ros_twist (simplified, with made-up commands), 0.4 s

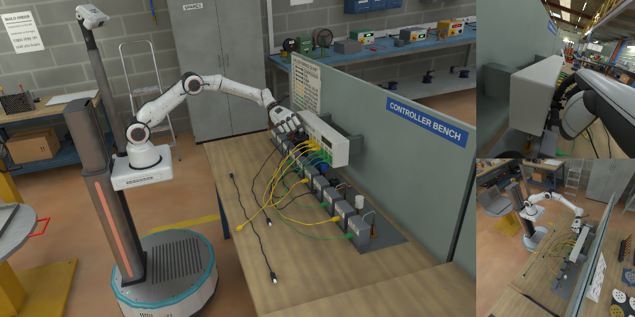R 860 -115 188, 40 -35 -85, -7 -93 36, 7, tips 24 48 154, 29 87 157, 9 64 89, -14 62 79, -31 60 72. Base. Camera 284 -1569 912, 14 87 -47, 97 -22 -11

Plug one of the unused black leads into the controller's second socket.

twist: {linear: {x: -0.013, y: -0.003, z: 0.004}, angular: {x: -0.02, y: -0.26, z: 0.12}}
gripper: {position: 0.007}
thumb: {thumb_x: 0.000, thumb_y: 0.000, thumb_z: 0.000}
index: {index_x: -0.005, index_y: 0.000, index_z: 0.000}
middle: {middle_x: 0.000, middle_y: -0.002, middle_z: 0.010}
ring: {ring_x: 0.000, ring_y: -0.003, ring_z: 0.006}
little: {little_x: -0.002, little_y: -0.002, little_z: 0.004}
cmd_vel: {linear: {x: 0.000, y: 0.000}, angular: {z: 0.000}}
